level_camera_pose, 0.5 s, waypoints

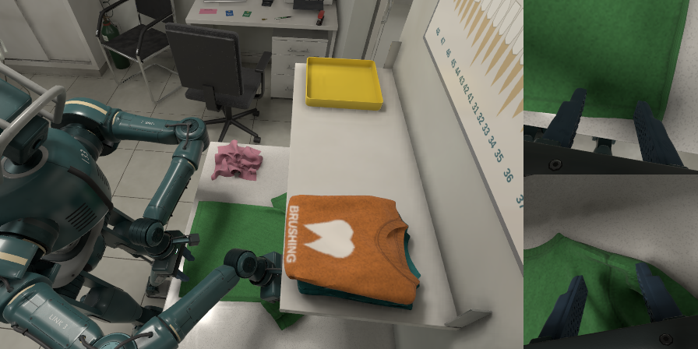R 97 842 284, 70 71 -3, -4 0 -100, 50. L -211 858 343, 28 96 -2, -12 1 -99, 49. Base. Camera 1813, 0 78 62, 100 0 0
R524711321570571497496500400050 L447714336528596498488501401049 B500500500

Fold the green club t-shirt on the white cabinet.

R515715306570571496494500400037 L446717325526596498486501401037
